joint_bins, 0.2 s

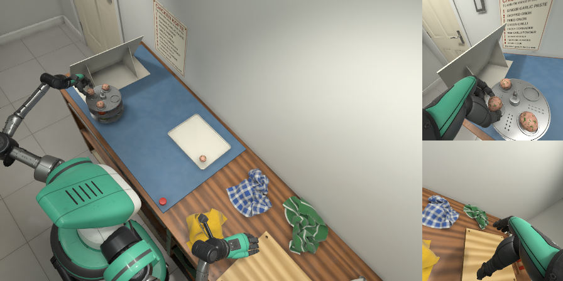R joints 106 98 -49 134 -101 98 -127, 378 -387 304, 21 -11 -97, 88 -41 24, 96, tips 15 -12 123, 21 106 124, 4 106 125, -13 107 122, -28 104 102. L joints 89 126 -71 101 104 -55 30, 348 631 182, 31 -30 -90, -71 -71 0, 19, tips 15 -23 124, 15 -70 125, 7 -45 63, -10 -43 56, -22 -42 51. Torso joints 205. Base. Camera 67 -382 1354, 42 31 -85, 74 -66 13

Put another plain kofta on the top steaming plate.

128 128 128 128 128 128 128 255 128 128 128 128 128 128 128 128 128 128 128 128 128 128 128 128 130 121 131 127 135 127 12 128 130 128 128 126 128 128 128 130 128 129 130 128 128 129 128 128 128 128
